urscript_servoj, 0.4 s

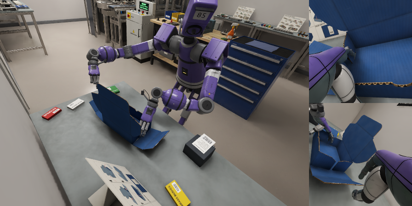R joints 72 52 -26 68 108 -69 -68, 598 -323 141, 25 29 -92, 48 79 38, 16, tips 15 25 124, 16 69 125, 6 43 73, -10 40 65. L joints 73 23 -62 101 15 -92 89, 549 50 20, 5 -17 -98, -89 -46 3, 96, tips 14 37 105, 21 -130 106, 4 -130 108, -13 -131 104. Torso joints 411. Base. Camera 1041 478 739, -63 -45 -63, -65 76 10
servoj([1.2535, 0.9142, -0.4611, 1.1786, 1.8886, -1.2065, -1.1869]) # right
rq_move(212) # right
set_thumb([0.015, 0.025, 0.124]) # right
set_index([0.016, 0.069, 0.125]) # right
set_middle([0.006, 0.043, 0.073]) # right
set_ring([-0.010, 0.040, 0.065]) # right
servoj([1.2669, 0.4054, -1.0822, 1.7577, 0.2617, -1.5970, 1.5568]) # left
rq_move(0) # left
set_thumb([0.014, 0.037, 0.105]) # left
set_index([0.021, -0.130, 0.106]) # left
set_middle([0.004, -0.130, 0.108]) # left
set_ring([-0.013, -0.131, 0.104]) # left
set_torso([0.411])
set_base([0.000, 0.000, 0.0000])

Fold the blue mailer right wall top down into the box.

servoj([1.2993, 0.8267, -0.4635, 0.9650, 1.8820, -1.2578, -1.3729]) # right
rq_move(210) # right
set_thumb([0.015, 0.024, 0.124]) # right
set_index([0.015, 0.070, 0.125]) # right
set_middle([0.006, 0.043, 0.075]) # right
set_ring([-0.010, 0.040, 0.066]) # right
servoj([1.2644, 0.4029, -1.0830, 1.7473, 0.2646, -1.5920, 1.5572]) # left
set_thumb([0.016, 0.038, 0.104]) # left
set_index([0.017, -0.131, 0.106]) # left
set_middle([0.007, -0.126, 0.110]) # left
set_ring([-0.013, -0.130, 0.104]) # left
set_base([0.000, 0.000, 0.0001])
